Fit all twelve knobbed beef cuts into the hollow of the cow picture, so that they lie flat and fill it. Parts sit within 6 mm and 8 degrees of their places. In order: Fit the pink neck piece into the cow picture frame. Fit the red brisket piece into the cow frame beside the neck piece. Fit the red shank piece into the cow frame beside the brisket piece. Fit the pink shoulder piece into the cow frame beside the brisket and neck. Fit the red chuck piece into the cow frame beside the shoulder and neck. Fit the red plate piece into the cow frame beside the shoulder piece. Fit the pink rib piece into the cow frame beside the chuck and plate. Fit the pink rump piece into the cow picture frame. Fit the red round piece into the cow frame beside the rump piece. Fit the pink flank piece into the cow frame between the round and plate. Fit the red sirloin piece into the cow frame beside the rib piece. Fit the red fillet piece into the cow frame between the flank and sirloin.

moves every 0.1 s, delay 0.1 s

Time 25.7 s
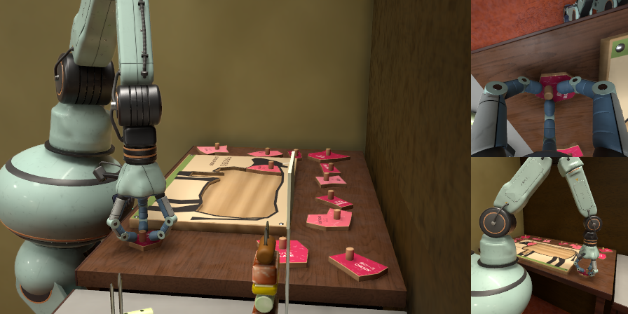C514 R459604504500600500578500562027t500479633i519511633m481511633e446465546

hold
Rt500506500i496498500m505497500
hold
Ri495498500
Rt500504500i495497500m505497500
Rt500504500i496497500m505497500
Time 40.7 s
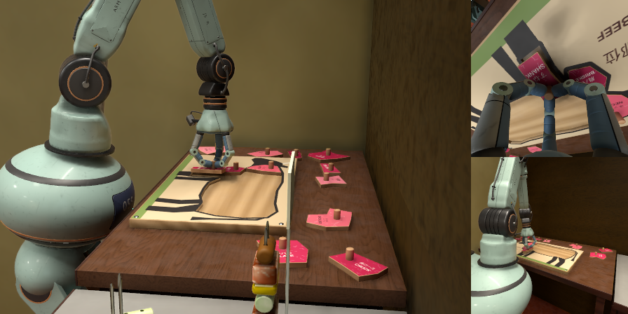C514 R489598610499600491595504531008t500487632i510506632m490506632e455456601

R500503503501500500500
R499503502504500500500
R499504500508500499500
R498505499508500499500t500511492i487489490m513493489
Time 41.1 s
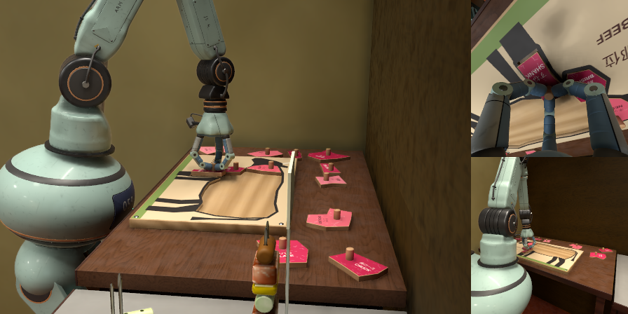C514 R488599611499600494595503532008t500487632i510506632m490506632e457456601

R497505498507501499500t500513491i486488488m515492487
Rt500510493i488489491m512494490
hold
hold
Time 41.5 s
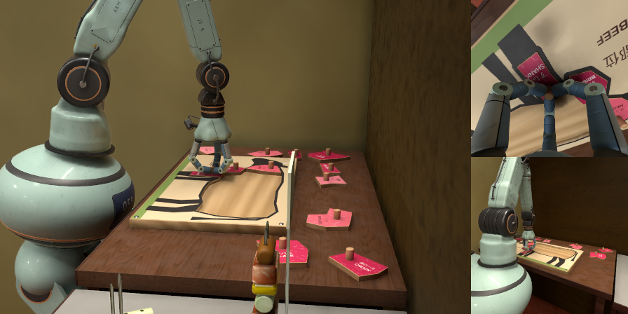C514 R488601610500600503595499531008t500487632i510506632m490506632e457457599

Rt500508495i491492493m509495493
Rt500503498i497497498m503498498
Rt500499500i501500500m499500500
Rt500497500i503502500m497502500
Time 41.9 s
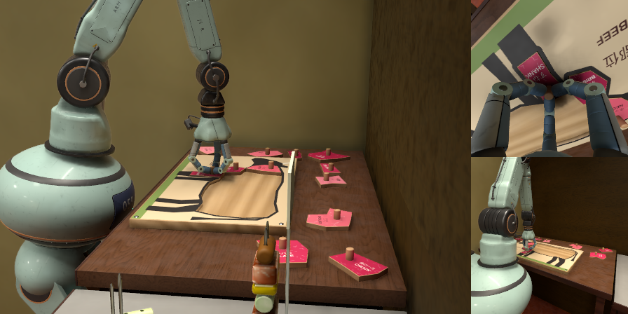C514 R488601610500600503595499531009t500486632i511506633m490506632e457457599

R500501500t500495500i504502500m496503500
Rt500492501i508505500m492505500
Rt500495500m494504500
Ri504502500
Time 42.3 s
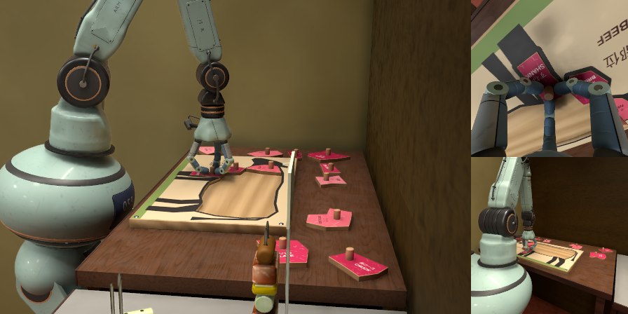C514 R488601610500600503595499531022t500479633i516509633m484509632e458457599

hold
Rm499500501
R500499500
R500496500
R501493500
R502488498
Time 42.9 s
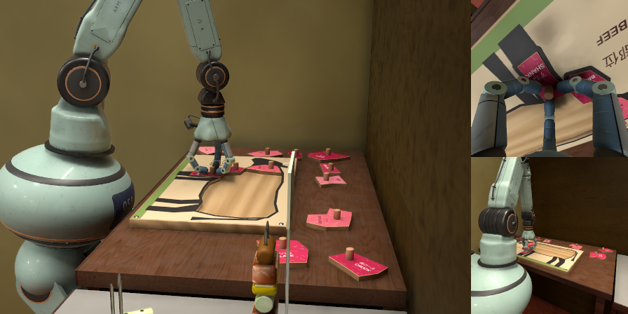C514 R488600610500600503595499531027t500478632i519511633m481511633e457456599

R506485494
R514484484
R522484475
R530487466499500500500
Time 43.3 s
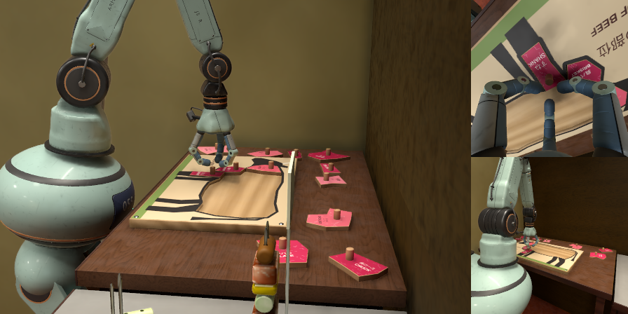C514 R491594607500600503595499531027t500478632i519510633m481511633e452454596

R535492461
R537496458
R539499457
R539500457
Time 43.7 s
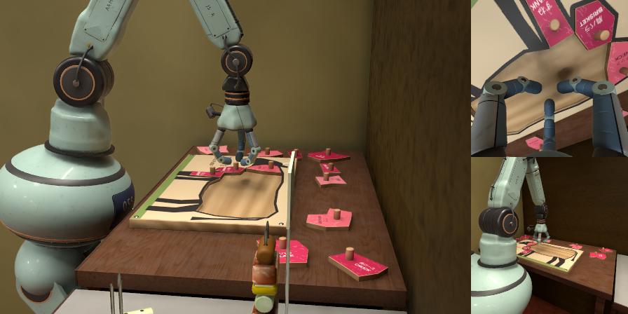C514 R505590591500600503595499531027t500478632i519510633m481511633e455455590

R538500457498500500500
R538500457
R538500457
R538500458
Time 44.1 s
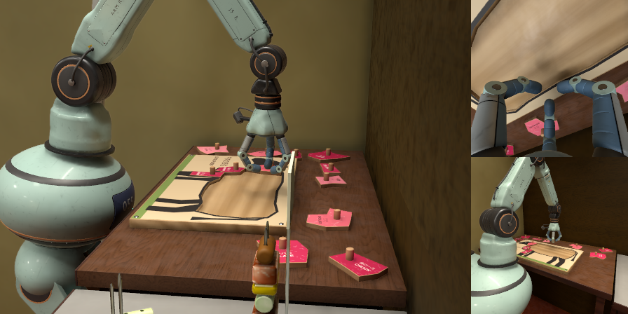C514 R522590572499600502595500531027t500478632i519510633m481511633e465462583

R538500458499500499500
R539503457
R537506458
R536509460
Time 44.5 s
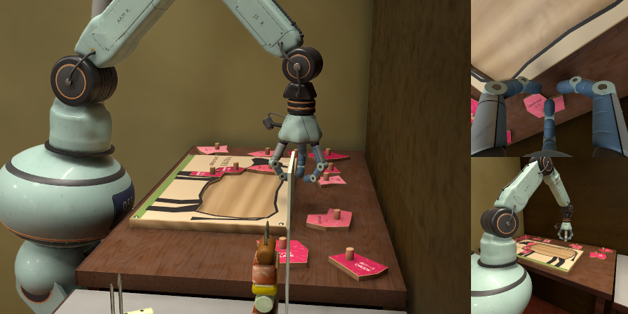C514 R539591553500600502595500531027t500478632i519510633m481511633e475472574

R533512463498500499500
R525513473
R516513483
R508510492
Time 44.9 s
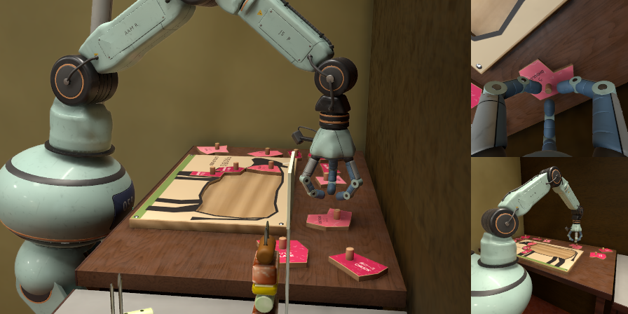C514 R553596537500600501595500531027t500478632i519510633m481511633e485486566

R503507497
hold
hold
hold
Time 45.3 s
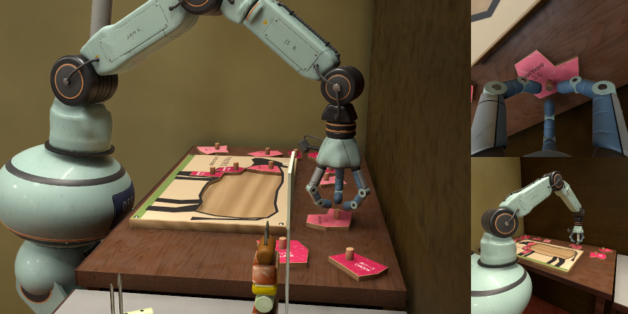C514 R555599535500600500595500531027t500478632i519510633m481511633e487489565

hold
hold
R500503500
R501507501
R501510501
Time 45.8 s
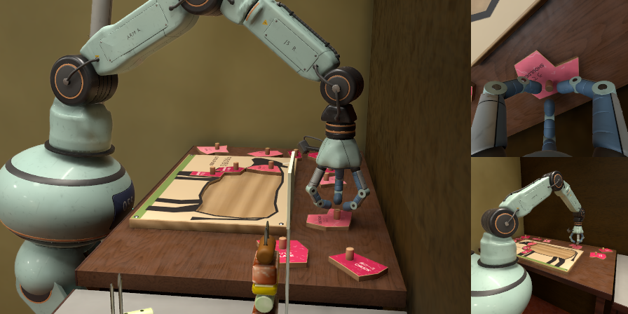C514 R555600535500600500595500531027t500478632i519510633m481511633e487489565

R501511500
R500509500
R500506500
hold
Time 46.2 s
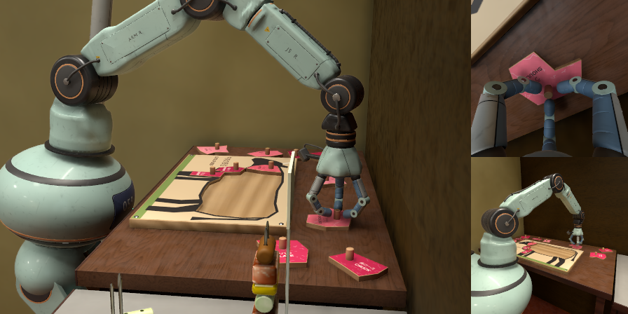C514 R555604535500600500595500531027t500478632i519510633m481511633e488492564

hold
hold
Rt500505501i495498500m505497500
hold
Rt500505500i495498500
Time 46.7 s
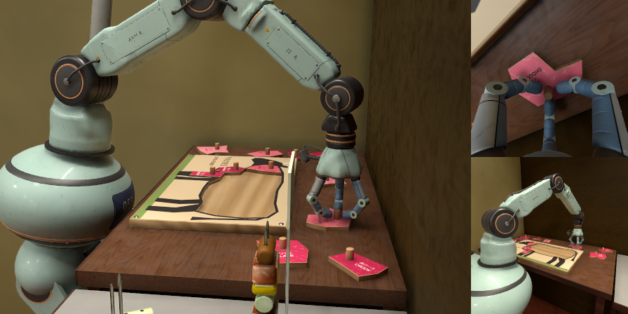C514 R555604535500600500595499531023t500481633i517510633m483510633e488492564

Rt500504499i495497499m505497499
Rt500504500i495497500m505497500
Rt500504500i495497500
Rt500498500i496497500m500500499
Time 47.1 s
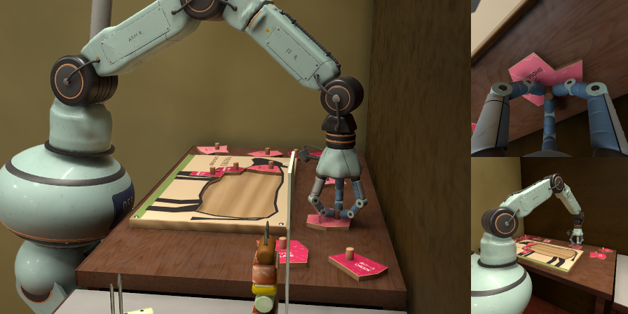C514 R555604535500600500595499531011t500485633i511507633m488507633e488492564

Rt500502498i496498497m504497497
Rt500509494i489494491m512493491
Rt500512492i487493488m515491488
R500497500m514492489
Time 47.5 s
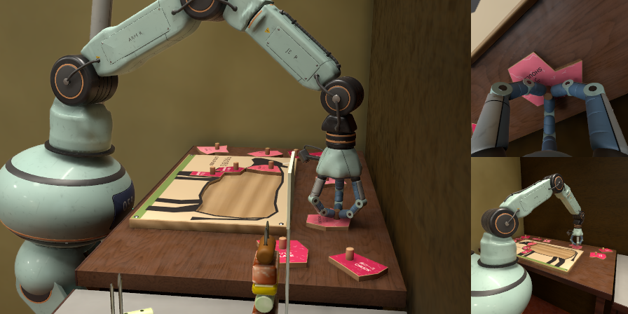C514 R555604535500600500595500531009t500486632i509506632m489506632e488492564

R500493500t500510493
R499487502
R497482504
R492479511t500511493i487492489
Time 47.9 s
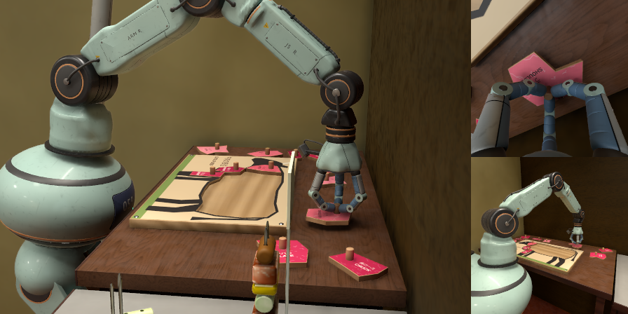C514 R555600536501600500595499531008t500486632i509506632m489506632e487490565

R486477522t500512492i485491487m516490487
R479480533500501501500t500513491i484490485m518489485
R474485541t500514490i483490484m518489484
R472491546
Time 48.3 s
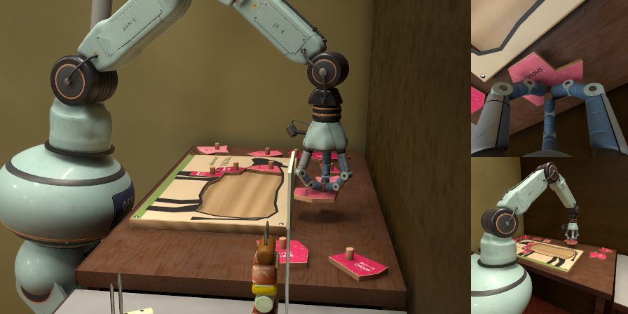C514 R548592547500600500595500530008t500487632i509506632m490506632e481480570

R471496547
R470499547
R470500547501501500500
R471500547
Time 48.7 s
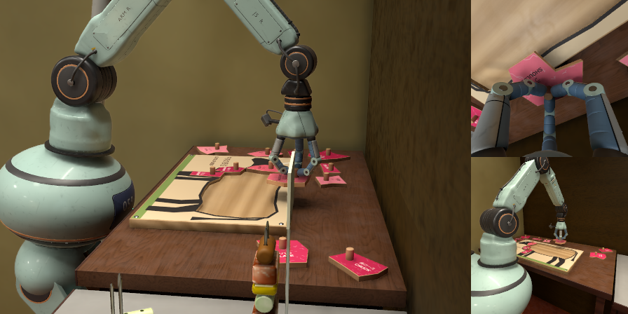C514 R535590567500600500595500530008t500487632i509506632m490506632e473468580

R471500547
R471501547500501501500
R471503547
R472505546
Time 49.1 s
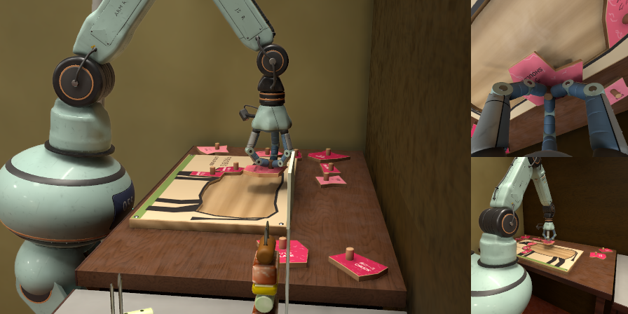C514 R522590588500600499596500528008t500487632i509506632m490506632e465462589

R474508542
R478510535
R484511525
R491509514
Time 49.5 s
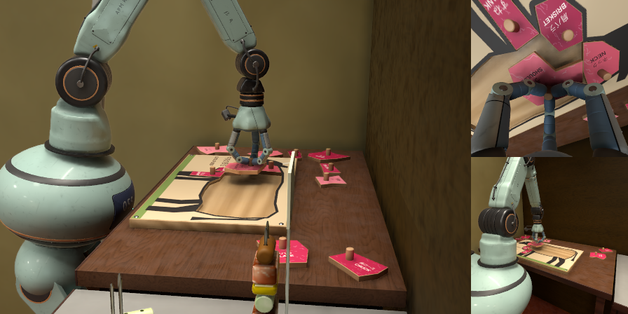C514 R511594605500600499596500528008t500487632i509506632m490506632e462459596

R496507505
R499504501
Rm518488484
hold
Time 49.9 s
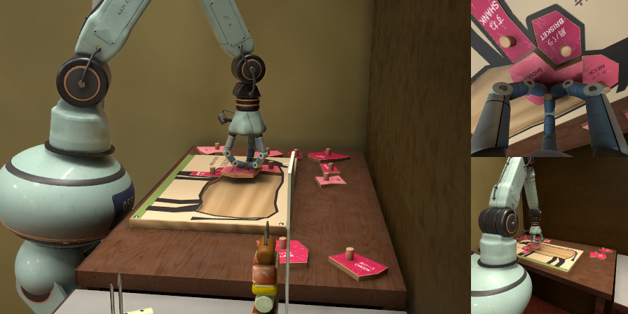C514 R510597608500600500596500528008t500487632i509506632m490506632e463460598

R500500500
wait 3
R501501501
R501502501499499499500
R501504500
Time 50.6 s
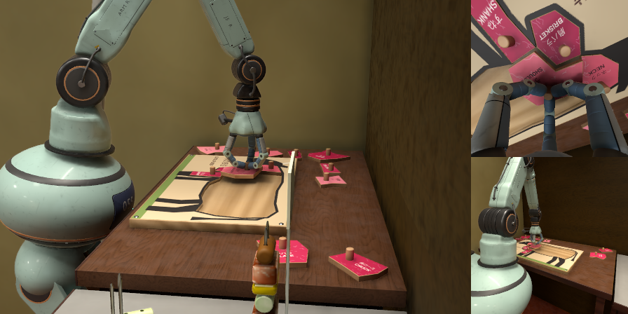C514 R510597608500600500596500529008t500487632i509506632m490506632e464460598

R500506500
R500507501
R499506501
R499503502
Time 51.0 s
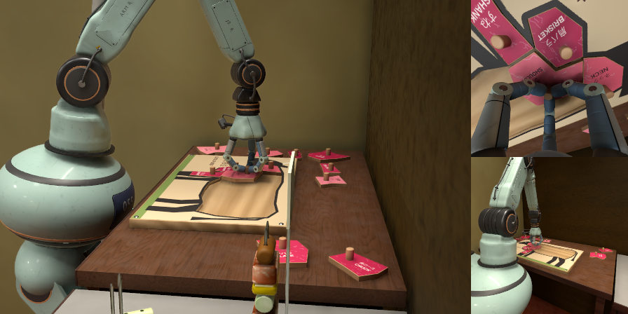C514 R510600608501600499596500529008t500487632i509506632m490506632e466462599

R499502502
hold
R500500501
hold
hold
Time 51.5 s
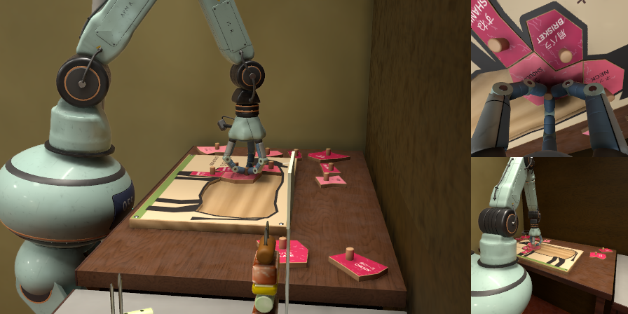C514 R510601609501600499596500529008t500487632i509506632m490506632e466462599

Rt500511492i487492488m514490488
Rt500504498i495497497m505496497
Rt500499500i501500500m499500500
Rt500497500i503502500m497502500
Rt500495500i504503500m496503500
Rt500491501i509505500m492504500
Rt500494500i507504500m494503500
